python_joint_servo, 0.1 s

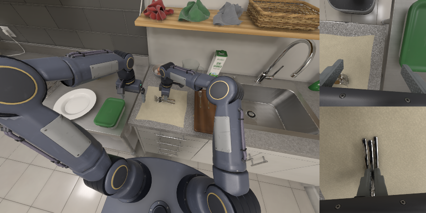R joints -21 66 19 58 -36 73 -44, 553 75 37, 0 0 -100, -100 -1 0, 5. L joints -5 12 1 103 -22 68 14, 415 236 156, 0 0 -100, 1 100 0, 110. Torso joints 541. Base. Head 11 54. Camera 45 16 636, 58 12 -81, 20 -98 0
right.servo_j([-0.374, 1.143, 0.334, 1.018, -0.633, 1.270, -0.761])
right.gripper.move(0.005)
left.servo_j([-0.082, 0.213, 0.023, 1.795, -0.381, 1.195, 0.243])
left.gripper.move(0.110)
torso.move(0.541)
base.move(0.000, 0.000, 0.000)
head.move(0.199, 0.937)

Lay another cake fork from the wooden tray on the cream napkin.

right.servo_j([-0.369, 1.155, 0.329, 1.026, -0.636, 1.249, -0.756])
right.gripper.move(0.000)
